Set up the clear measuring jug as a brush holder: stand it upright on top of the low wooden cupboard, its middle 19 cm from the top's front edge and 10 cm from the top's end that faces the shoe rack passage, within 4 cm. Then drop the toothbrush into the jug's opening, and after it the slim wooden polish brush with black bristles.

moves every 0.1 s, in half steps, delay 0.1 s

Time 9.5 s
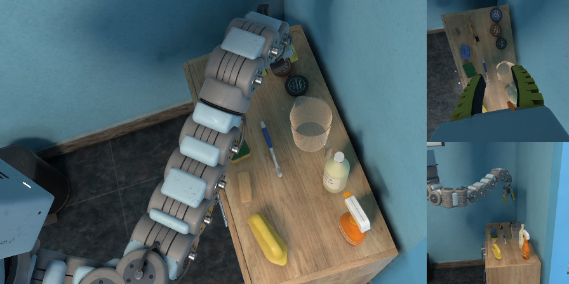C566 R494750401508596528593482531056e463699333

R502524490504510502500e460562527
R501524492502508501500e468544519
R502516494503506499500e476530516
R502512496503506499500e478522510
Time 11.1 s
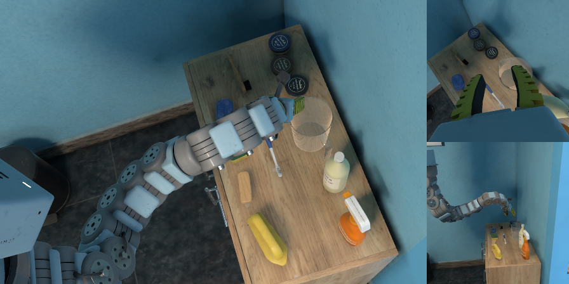C566 R499783390526577559596488474056e430747338

R507552483526522505500e474562469
R505544487523518503500e473546476
R503532493516512503500e481528483
R502518494510508502500
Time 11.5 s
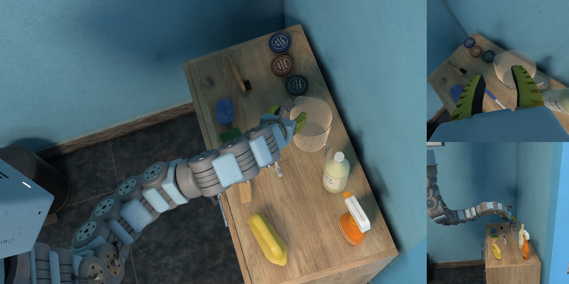C566 R500794387532567567591498459056e425761331

R501508498
hold
hold
hold
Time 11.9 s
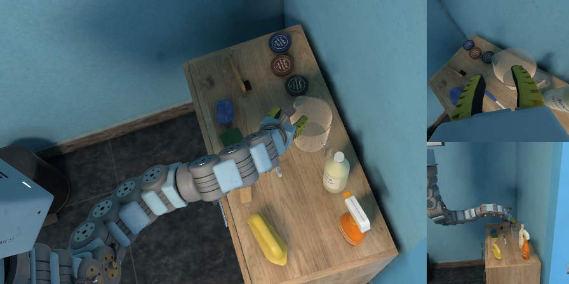C566 R501796386533565568590500456056e424763330

R499506506
R502512516
R502522525502498501500
R504528532
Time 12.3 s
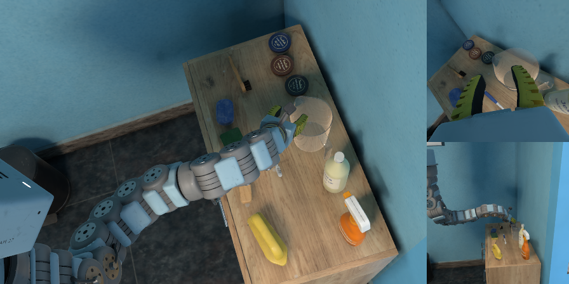C566 R501798389533565568590500456056e424763331

R502532536500496500500
R503532534
R501534522
R500530511
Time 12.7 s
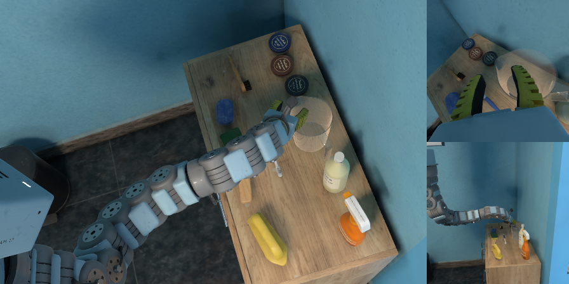C566 R502805396531565569591500458056e428765331

R499530506
R501528503
R503520499
R503512499
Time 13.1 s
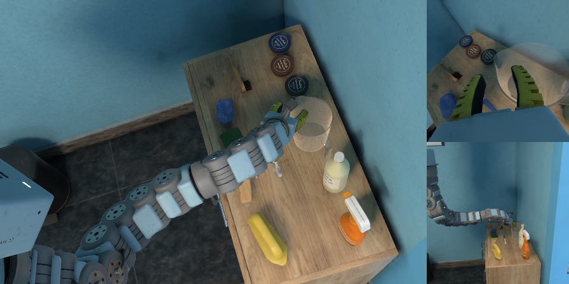C566 R502811398532565569591500458056e429768329

R500506500
hold
hold
R499500502500500500460
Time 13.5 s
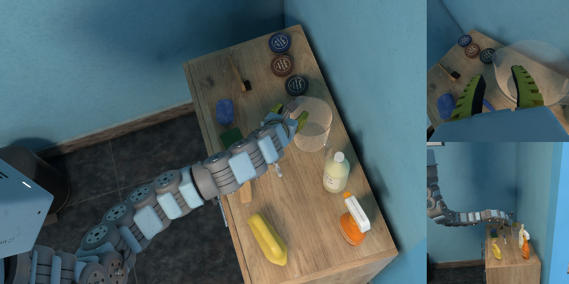C566 R502812398532565569591500458056e429769329

R499500502500500500460
R500500500500500500460
R500500500500500500463
hold
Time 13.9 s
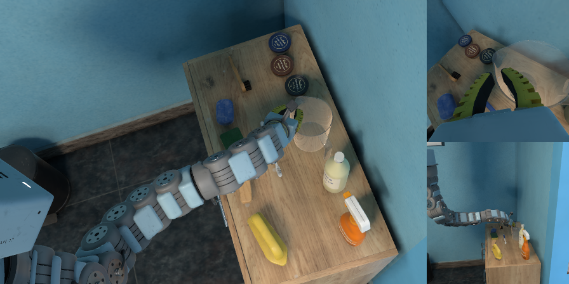C566 R502812398532565569591500458008e429769329

hold
hold
hold
R500494500
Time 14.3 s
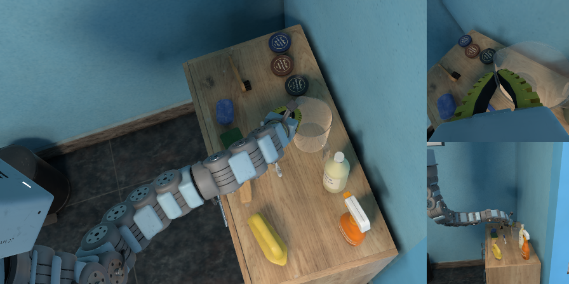C566 R502812398532565569591500458001e429769329

R496482498
R491464492500502500500
R482452486501506498500
R472446475501510498500
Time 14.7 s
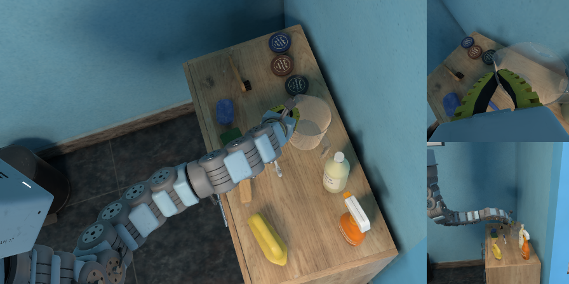C566 R500807396532565569590500457001e427767330

R459444468500512500500
R454444461498514499500
R449446457498516499500
R456456446498520499500e425490503
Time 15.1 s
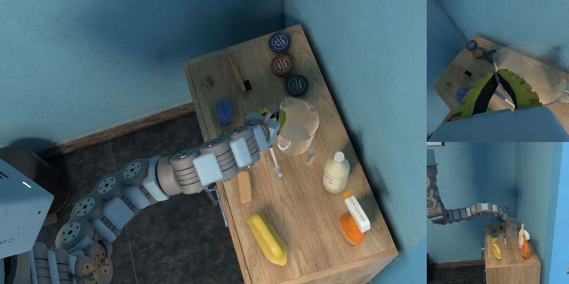C566 R491794388539564566586500449001e412761334

R468462437498524499500e439508489
R490470426499528497500e452506486
R510482415501532498500e467498486
R524492408500534500500e480500485
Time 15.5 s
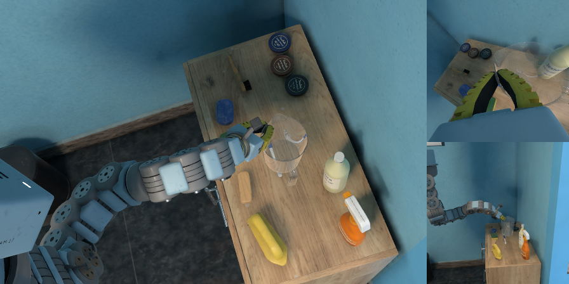C566 R485787373550565558575500434001e398760333

R533496403498536499500e489502485
R535500402498536499500e493500486
R534504404498536499500e501504487
R535512413498532499500e506510485
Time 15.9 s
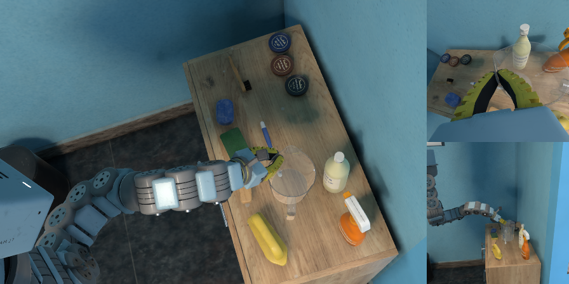C566 R491787352563565543556501417001e395760330

R536520422498526499500e513522479
R535530432498520499500e518528477
R536538441499516497500e519524480
R532538451500512500500
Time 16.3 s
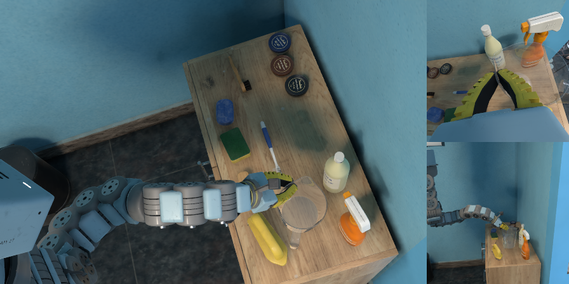C566 R499792336570565531540500409001e398764325

R525534456500510500500
R521526466498508499500
R514518478498506499500
R507508490
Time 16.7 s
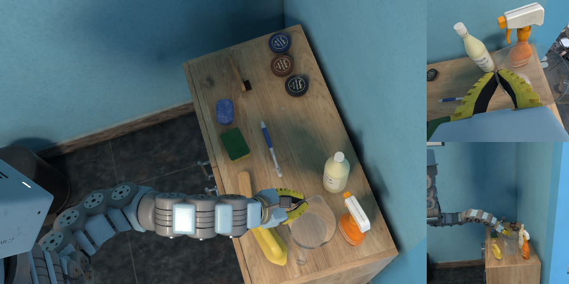C566 R504800327572565526534500406001e402768322

hold
R501498498
hold
hold
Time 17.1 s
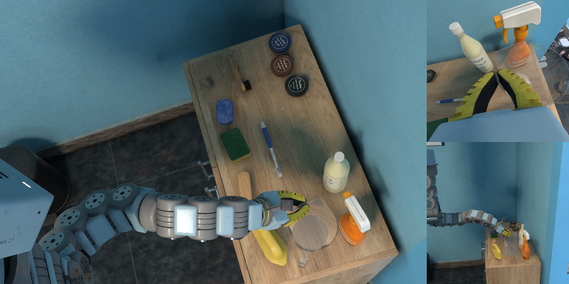C566 R505800327572565526533500406001e403768322

R500502500
R500508500
R500518500
R500526500
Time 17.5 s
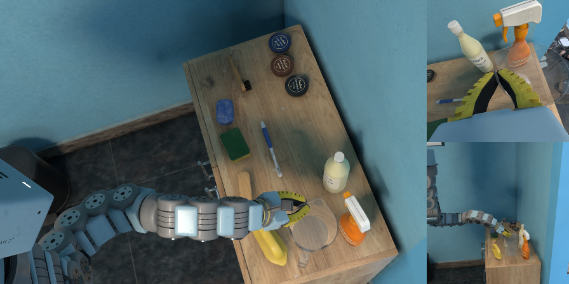C566 R505802327572565526534500406001e403768322

R501532498
R500534500
R497532501
R497524501
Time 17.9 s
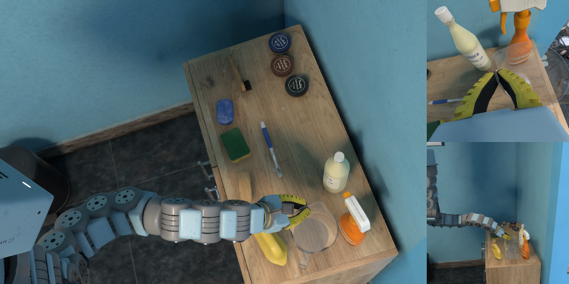C566 R505809327572564526534500406001e402772320

R499514497
R499510497500500500540
R500506500500500500540
R500502500499500502540
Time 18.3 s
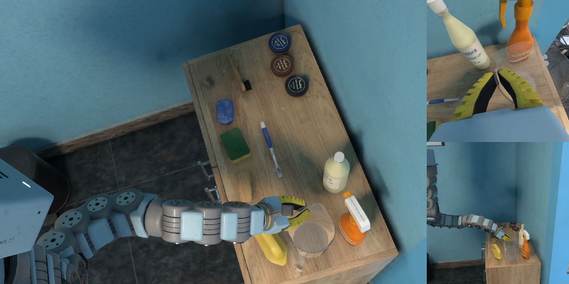C566 R505812327572564526534500406012e402773320

R500500500499500502533e502506496
Re500506496
hold
hold
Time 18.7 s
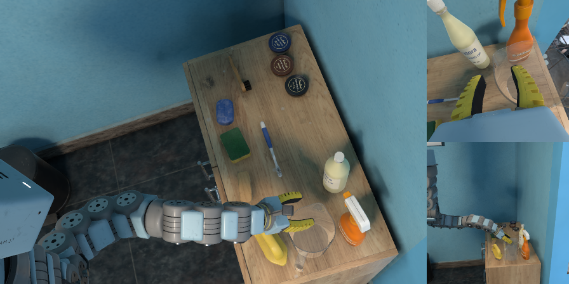C566 R505812327572565525534500406055e402774319

hold
R500490500
R500478500
R498464504500498500500
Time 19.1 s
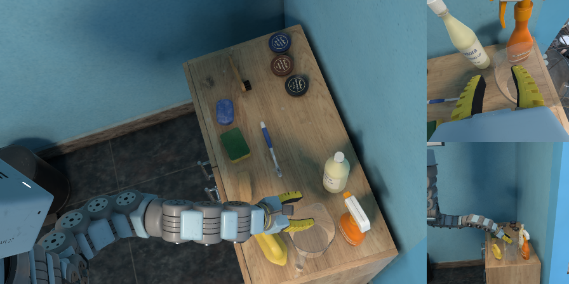C566 R505811327572565525534500406055e402774319

R497452507500494500475
R497450518502486501500
R495454528500478500500
R489470541500472500500
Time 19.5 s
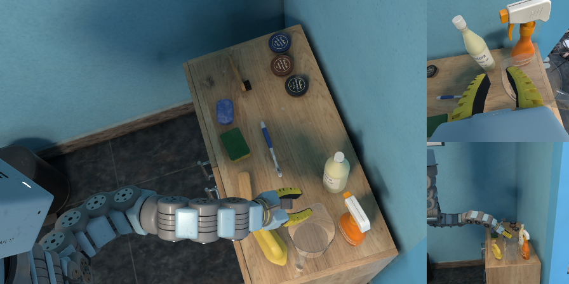C566 R504801329570565531540500409032e403769321

R484488552500466500500e516510487
R482504558502464501500
R480512557502462501500
R479518559500462500500
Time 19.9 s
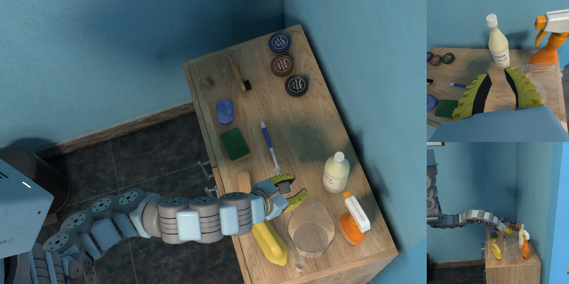C566 R501799340560565547561500421031e406770319

R481520555500462500500
R479524554501462503500
R480526552501462503500
R480528552502462501500
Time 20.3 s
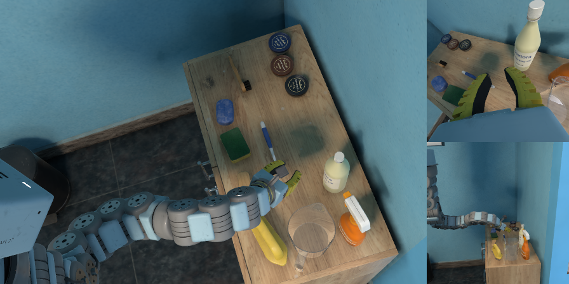C566 R497803352545565561581499441031e410773317

R481528550502462501500
R481530550502462501500
R483530549500462500500
R482532547500462500500
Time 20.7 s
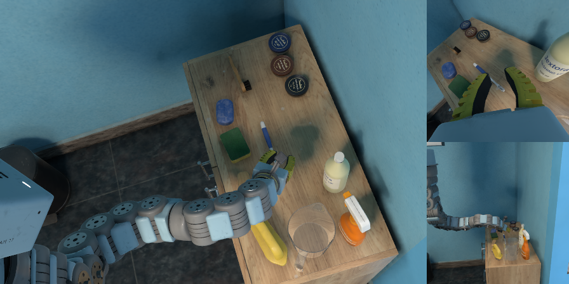C566 R492810364527565572594500465031e417776316

R482532547502462501500
R480536546502462501500
R484534543500464500500
R482534542500464500500
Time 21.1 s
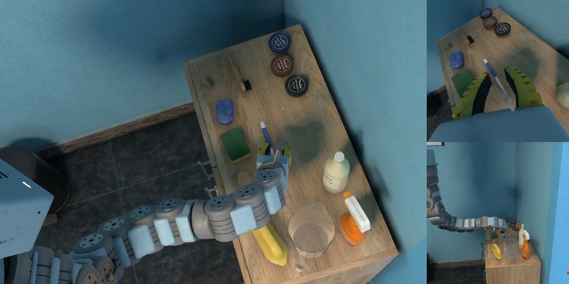C566 R489818374506565576600499493031e427778314

R480536542501464503500
R485532535502468501500
R488528528500472500500
R491520520500480500500
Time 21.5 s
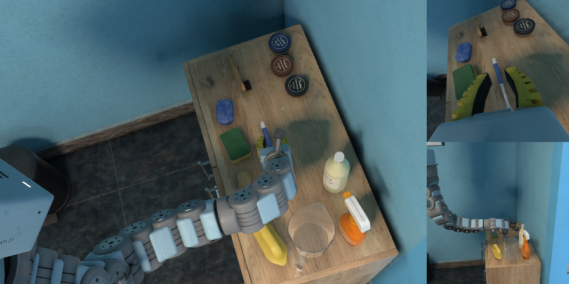C566 R485825383486564575598500518031e440778313

R495512511500488500500
R497506503
hold
hold
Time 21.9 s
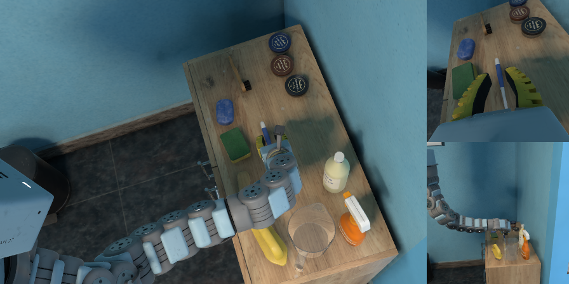C566 R484828386480564574597500526031e447777312

hold
hold
R498508504
R498516506
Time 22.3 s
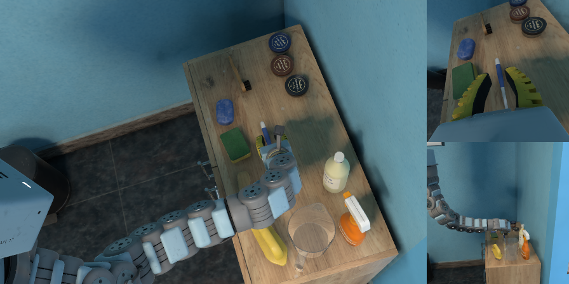C566 R484828386480564574597500526031e447777312

R496528509
R495536513
R495534511
R497530507
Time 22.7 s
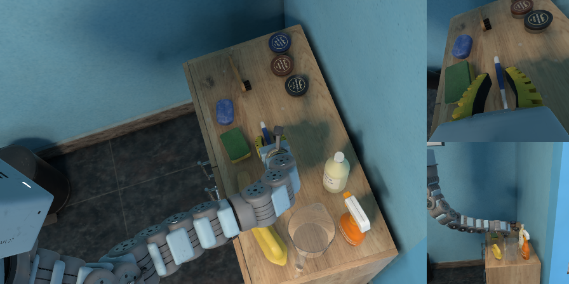C566 R483835388480564574597500526031e449778311

R500522504
R501520503e508504497
R500514500e505504498
R496510498e501502498
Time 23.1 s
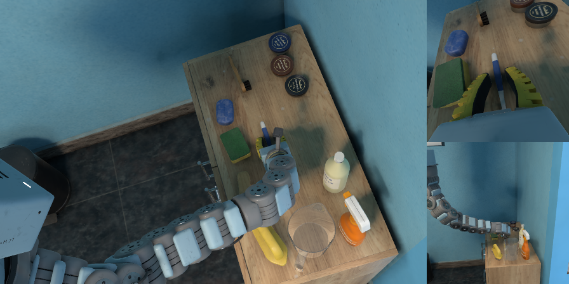C566 R483840389480564574597500526031e452778310

R501506498e502506501
hold
hold
hold
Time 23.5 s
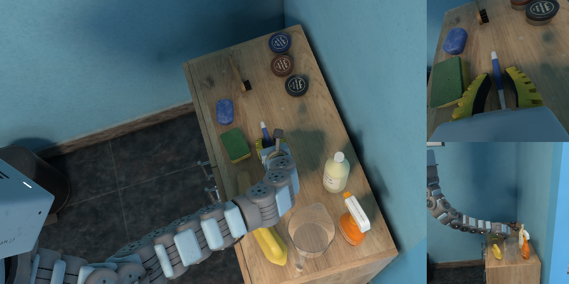C566 R483841389480564574597500526031e452779310

R497502501
R497504501500500500497
hold
hold
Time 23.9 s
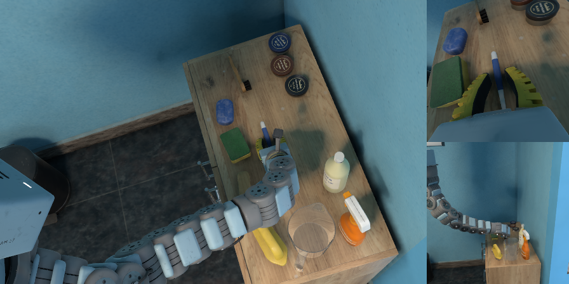C566 R483841389480564574597500526030e452779310

hold
hold
R497504501500500500490
R497504501500500500490
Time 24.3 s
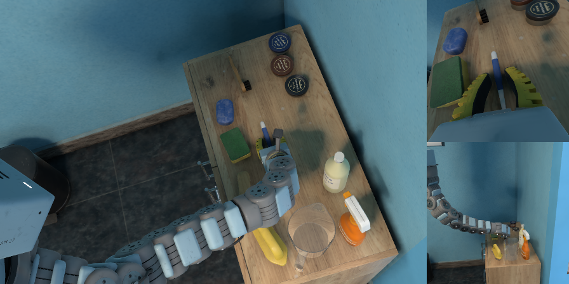C566 R483841389480564574597500526028e452779310

R499504502500500500486
hold
hold
R498502499500500500497
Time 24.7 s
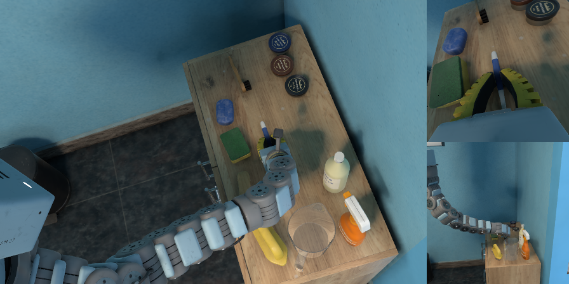C566 R483841389480564574597500526012e452779310

hold
hold
R498494499
R499484497
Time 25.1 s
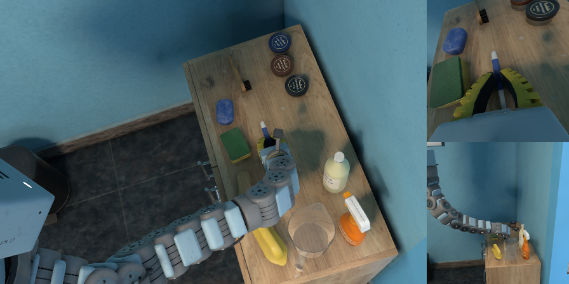C566 R483841389480564574597500526011e452779310

R502468494499498497500
R507458490501498494500
R507454483501498487500
R510454476502496479500
